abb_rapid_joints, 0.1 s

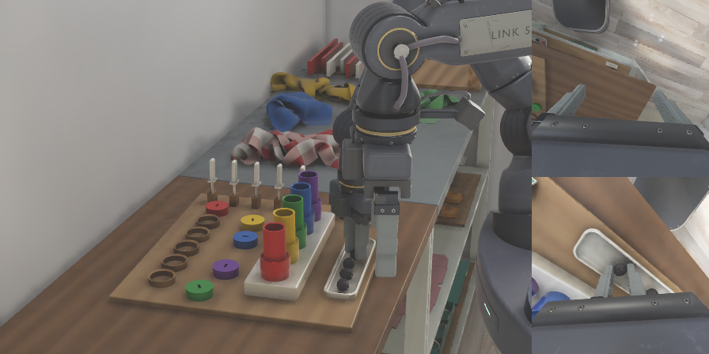R joints -14 35 -10 122 -31 29 1, 374 -169 37, 0 0 -100, -54 84 0, 21. L joints 10 -1 -3 91 -20 85 -12, 361 381 325, 0 0 -100, 0 100 0, 110. Torso joints 586. Base. Camera 415 1267 758, 8 -92 -37, -100 -7 -2
T_ROB_R: MoveAbsJ [-14.1,34.9,-9.9,122.4,-31.3,28.8,1.1], vmax, fine, tool0;
T_ROB_R: g_MoveTo 21.1;
T_ROB_L: MoveAbsJ [10.0,-0.9,-2.8,91.3,-19.6,85.2,-11.9], vmax, fine, tool0;
T_ROB_L: g_MoveTo 110.0;
Set_torso [586.2];
Set_base [0.0,0.0,0.0];

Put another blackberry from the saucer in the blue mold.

T_ROB_R: MoveAbsJ [-13.9,34.6,-9.7,122.3,-31.2,29.1,0.9], vmax, fine, tool0;
T_ROB_R: g_MoveTo 19.6;
Set_base [0.1,0.2,0.0];
